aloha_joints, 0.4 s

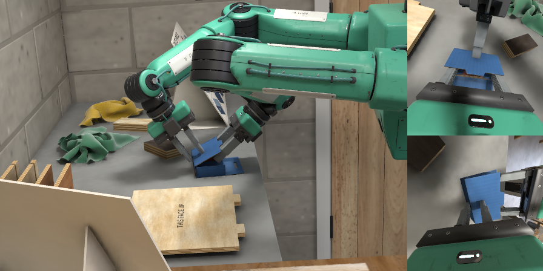R joints 97 11 -111 71 -55 98 -47, 574 -42 44, -51 -11 -85, -83 -18 52, 24. L joints 98 1 -111 113 50 -97 128, 518 -57 43, 73 15 -67, 21 -98 0, 78. Torso joints 514. Base. Camera 322 1517 582, 14 -94 -30, -99 -12 -6
[1.710, 0.020, -1.933, 1.977, 0.876, -1.692, 2.237, 0.71, 1.698, 0.191, -1.929, 1.231, -0.956, 1.704, -0.820, 0.22, 0.514, 0.000, 0.000, 0.000]

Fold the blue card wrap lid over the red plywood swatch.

[1.705, -0.008, -1.898, 2.020, 0.921, -1.755, 2.268, 0.71, 1.695, 0.197, -1.930, 1.246, -0.956, 1.697, -0.813, 0.22, 0.514, 0.000, 0.000, 0.000]
